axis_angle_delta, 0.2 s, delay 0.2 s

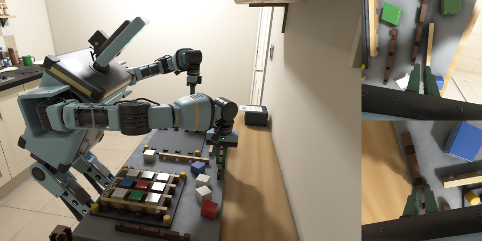R 660 -137 890, 0 0 -100, -100 -1 0, 12. L 474 299 991, 0 0 -100, 0 100 0, 9. Base. Camera 691 -970 1406, -20 90 -39, 98 22 0

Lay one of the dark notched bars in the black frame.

right position: -0.3 0.4 1.2; gripper: 0.0
left position: 0.0 0.0 0.0; gripper: 1.0
base: 0.0 0.0 0.0
